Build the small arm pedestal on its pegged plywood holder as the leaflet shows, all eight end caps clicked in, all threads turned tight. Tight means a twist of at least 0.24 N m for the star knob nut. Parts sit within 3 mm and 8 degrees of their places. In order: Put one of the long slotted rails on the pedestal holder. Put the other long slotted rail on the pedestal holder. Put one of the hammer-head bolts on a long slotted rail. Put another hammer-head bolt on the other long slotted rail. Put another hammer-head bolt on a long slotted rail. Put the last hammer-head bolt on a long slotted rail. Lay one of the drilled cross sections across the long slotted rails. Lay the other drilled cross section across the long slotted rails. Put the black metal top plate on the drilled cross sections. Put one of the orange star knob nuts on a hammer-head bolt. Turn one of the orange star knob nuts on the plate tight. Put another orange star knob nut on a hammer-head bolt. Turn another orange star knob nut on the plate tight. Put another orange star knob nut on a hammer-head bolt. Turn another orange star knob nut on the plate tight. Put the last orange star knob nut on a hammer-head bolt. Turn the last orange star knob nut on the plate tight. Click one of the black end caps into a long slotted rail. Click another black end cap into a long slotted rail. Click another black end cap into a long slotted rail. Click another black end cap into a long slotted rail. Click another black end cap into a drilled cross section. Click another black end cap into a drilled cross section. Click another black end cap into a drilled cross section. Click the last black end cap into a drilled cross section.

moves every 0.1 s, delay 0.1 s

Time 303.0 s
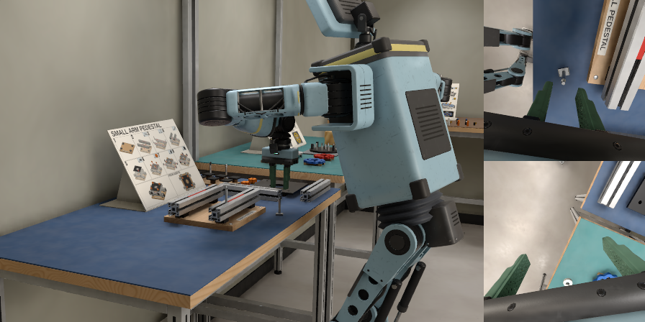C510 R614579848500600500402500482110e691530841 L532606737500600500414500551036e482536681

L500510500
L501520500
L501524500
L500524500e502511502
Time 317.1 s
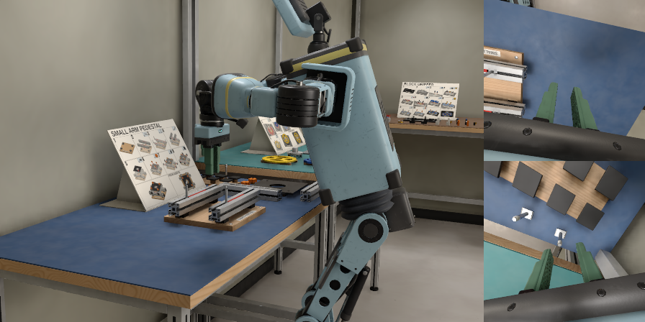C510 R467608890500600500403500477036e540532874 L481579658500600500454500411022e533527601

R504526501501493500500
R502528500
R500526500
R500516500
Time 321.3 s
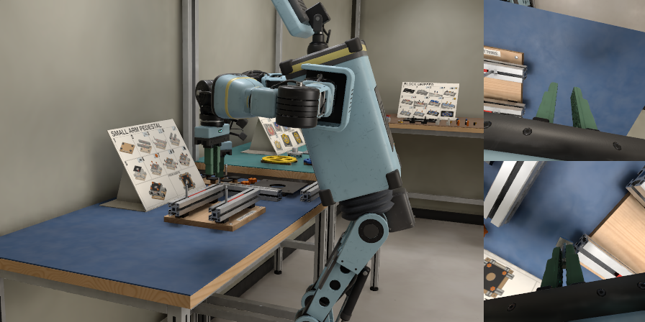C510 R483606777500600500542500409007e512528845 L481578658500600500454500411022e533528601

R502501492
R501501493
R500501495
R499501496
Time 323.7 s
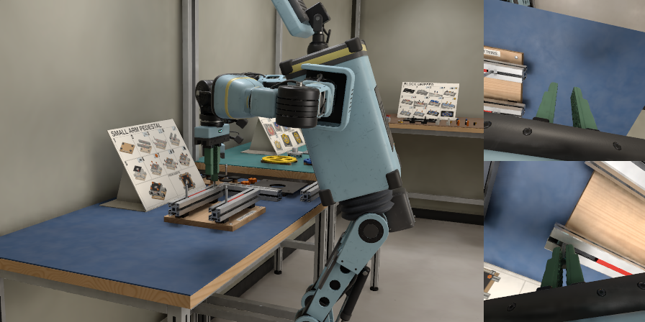C510 R477607760500600499526499403007e505530829 L481579658500600500454500411022e533528601

R489499477
R492499482
R495499489
R498499495
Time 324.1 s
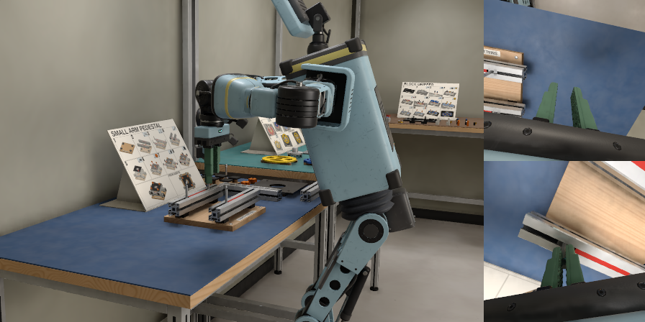C510 R474607752499600499526499404007e503531821 L481579658500600500454500411022e533528601

hold
hold
hold
R500499500500500500515
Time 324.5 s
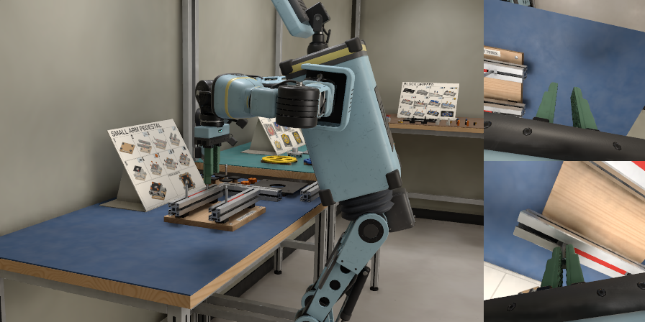C510 R474607752499600499526499403007e503531821 L481579658500600500454500411022e533527601

hold
R500500500
hold
R500497500
R500490500
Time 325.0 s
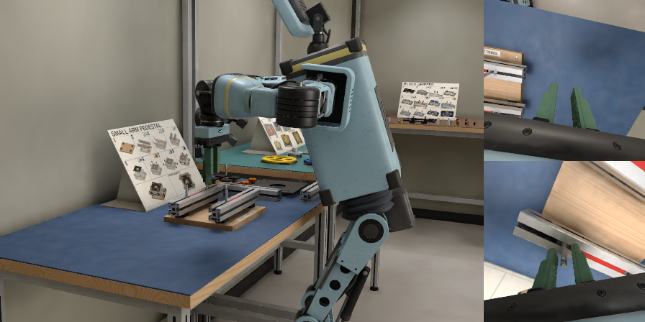C510 R474606752499600499526499403022e503531821 L481579658500600500454500411022e533528601

R500482500
R500476500
R500474504500504500514
R501478513500512500500
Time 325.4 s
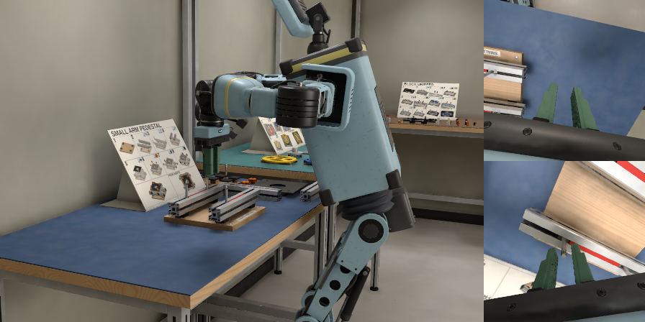C510 R473598752499600499525499403022e503525823 L481579658500600500454500411022e533527601

R503484526499520500500
R505490542500527500500
R506495553500528499500e517491545
R506499558500526499500e522493548
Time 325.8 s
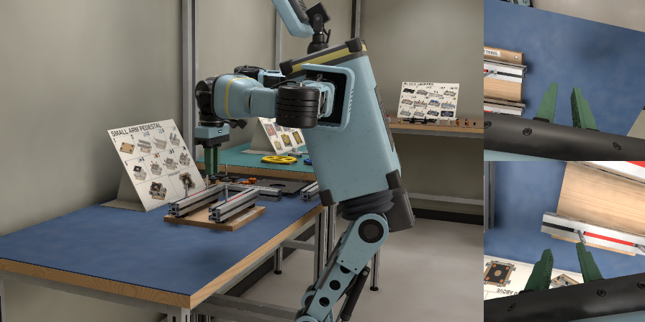C510 R475591769499600499487499401036e509521838 L481579658500600500454500411022e533528601

R506502558500523500500e525497546
R507503559500521500500
R507504559500520499500
R507505559500519499500
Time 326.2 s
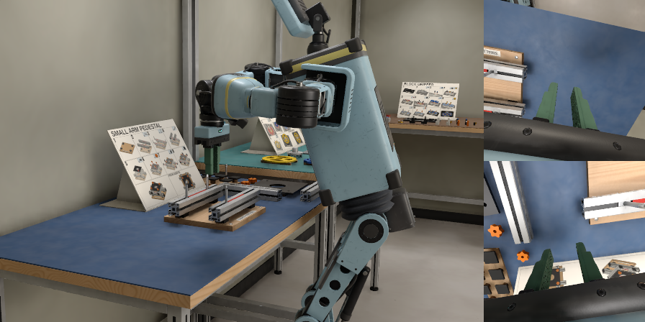C510 R478592792499600499459499409036e521521858 L481579658500600500454500411022e533528601

R507506559501517500500
R506506558501516500500e533501530
R506507558500517499500e534501527
R506507557500517500500e535503525
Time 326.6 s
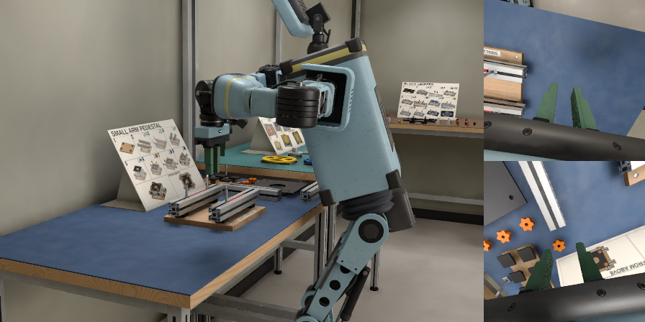C510 R481595818499600500436499423036e537522872 L481579658500600500454500411022e533527601

R507508558500517500500e534504522
R507508558500517500500
R506508558500517500500
R506509558501518499500
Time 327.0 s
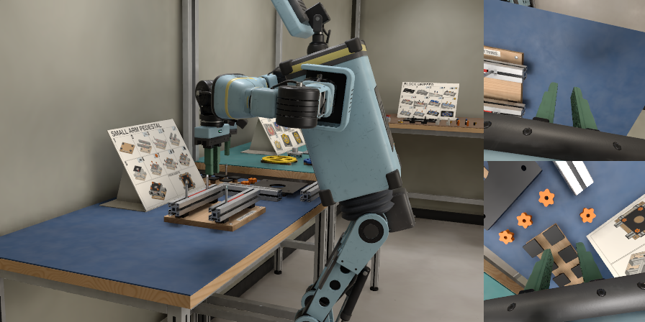C510 R484598844499600499418499443036e551524881 L481579658500600500454500411022e533528601

R506511558501518499500
R506512556500517500500
R506512552500514500500e515503505
R505511542500509500500e509501503
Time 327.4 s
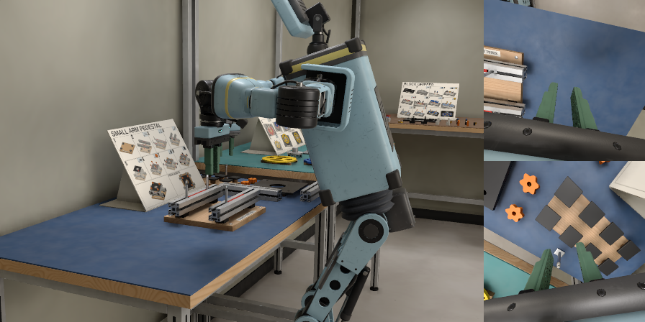C510 R487604872500600499405500468036e560527884 L481578658500600500454500411022e533528601

R502508528501505501500
R501504512501502500500
R500500502
R500500499
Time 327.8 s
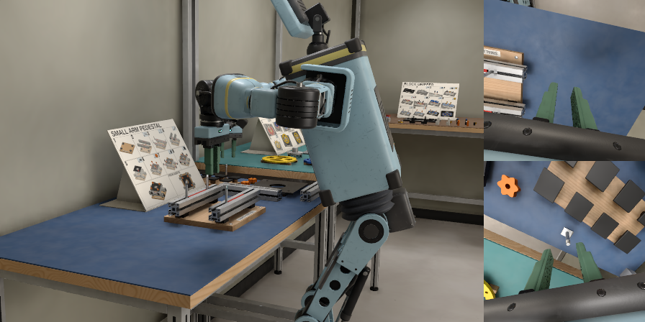C510 R487606879500600500404500473036e561527885 L481578658500600500454500411022e533528601

hold
R498505500
R496515499
R496523499
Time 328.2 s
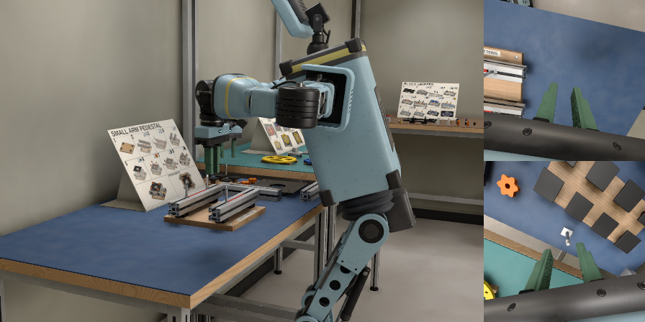C510 R487608879500600500404500473036e560529884 L481578658500600500454500411022e533528601

R497525500
R499525500
R500524501
R500518500
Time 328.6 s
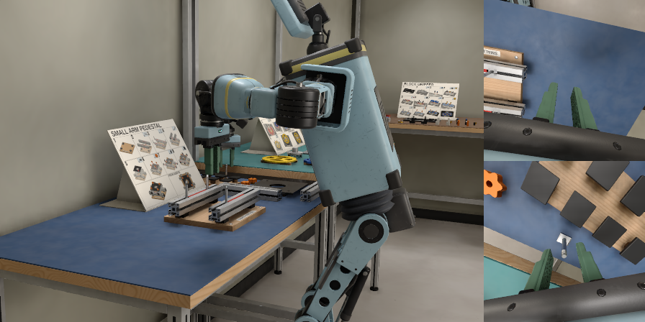C510 R486619879500600500404500473036e556533883 L481579658500600500454500411022e533528602

R500508500
hold
hold
R500500500500500500464
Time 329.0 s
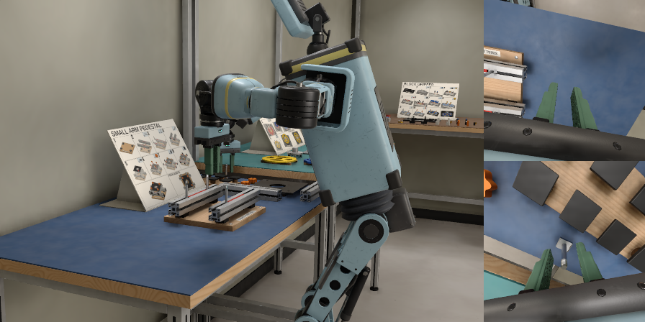C510 R486622879500600500404500473036e556534882 L481578658500600500454500411022e533528601

hold
hold
hold
hold
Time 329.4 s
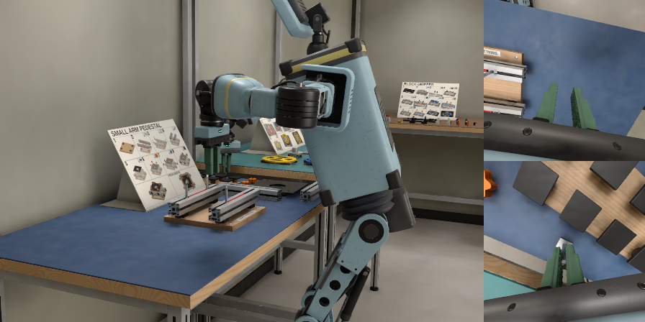C510 R486622879500600500404500473007e556534882 L481579658500600500454500411022e533528601

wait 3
R500490500
R501480499500499500500
R502474495500492501500
R504473489500484500500
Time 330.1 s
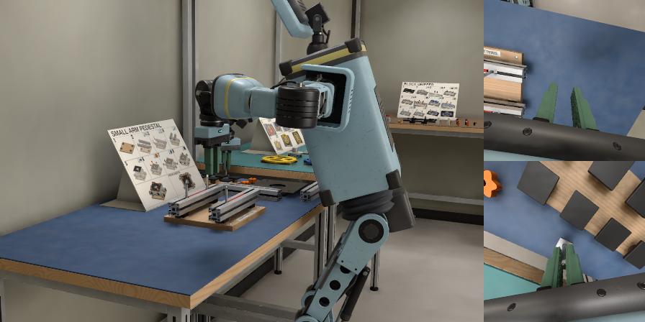C510 R486617878500600500404500471007e558531884 L481578658500600500454500411022e533528602

R507472479500476500500e509486503
R511473468500471499500
R514478459500469499500
R516485455500470499500
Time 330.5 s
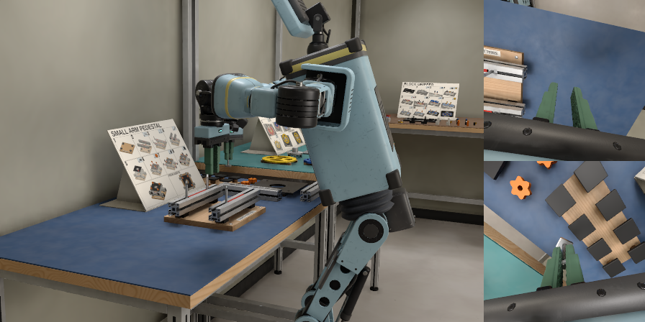C510 R490605867500600500422500437007e562526885 L481578658500600500454500411022e533527601

R516490453500471500500
R515494454499472500500
R513499462499477499500
R510501473500485499500
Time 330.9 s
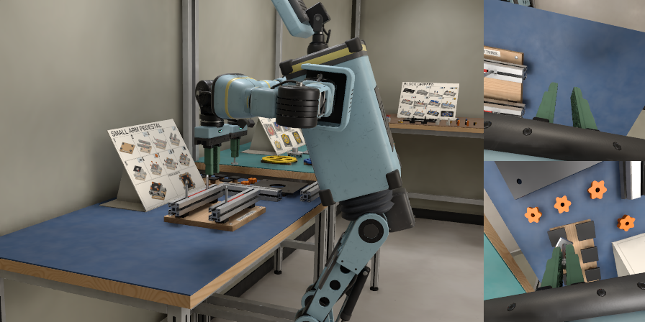C510 R497601845500600500460500408007e561526885 L481579658500600500454500411022e533528601

R505501486500492500500
hold
R500501499
hold
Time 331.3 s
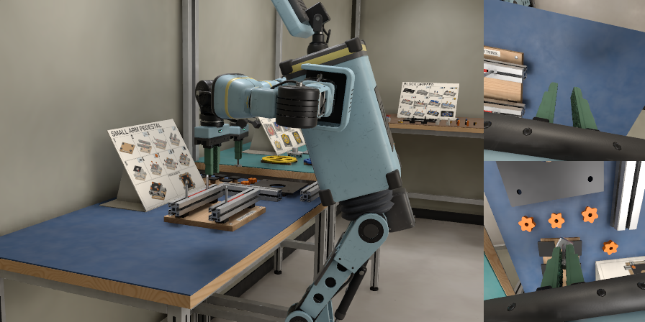C510 R499601842500600500467500406007e561526884 L481579658500600500454500411022e533528601

R500500500
B499503499
B499507496
B498513493
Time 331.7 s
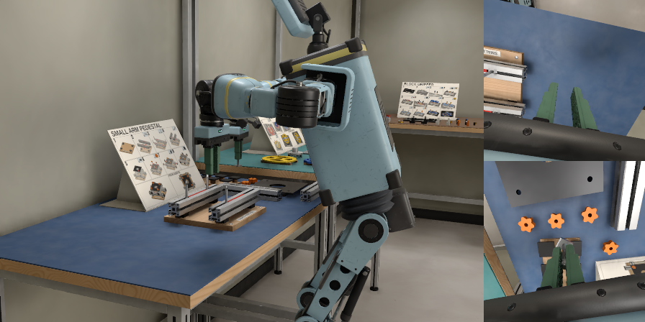C510 R499601841500600500466500406007e561526883 L481578658500600499454500411022e532528600

B497518491
B496522490
B495526488
B495529485
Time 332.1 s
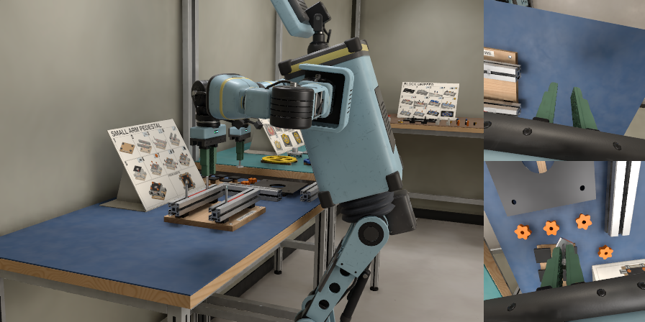C510 R502601834500600500463500407007e565526874 L477578651500600499451500413022e527528592

B495532483
B494534483
B494535483
B494536482
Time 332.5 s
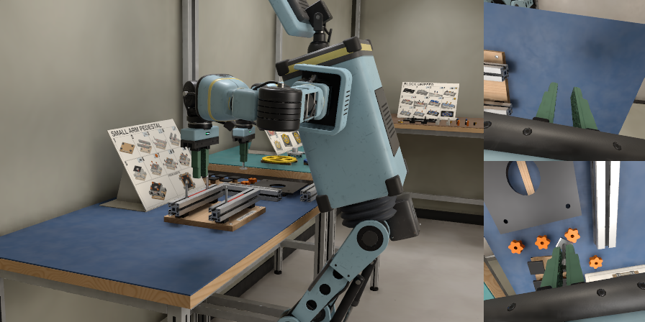C510 R505601824500600500459500409007e571526860 L472579643500600500447500415022e518528580

B494536482
B494535483
B495533484
B495530485
